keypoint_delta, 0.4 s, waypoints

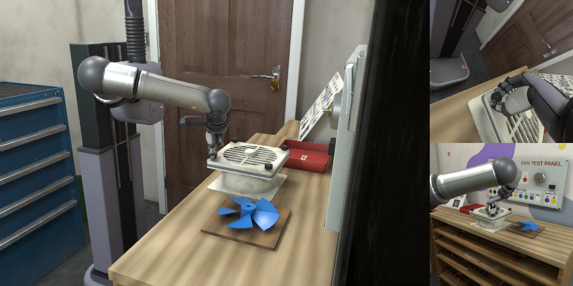R -5 353 915, 0 100 0, 3 0 100, 15, tips 12 26 104, 20 53 105, 5 53 105, -8 35 47. Base. Camera 463, 0 33 94, 100 0 0

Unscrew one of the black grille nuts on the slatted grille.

R499500501519500522485500478t500511496i499495498m500494498r500499501 B500500500
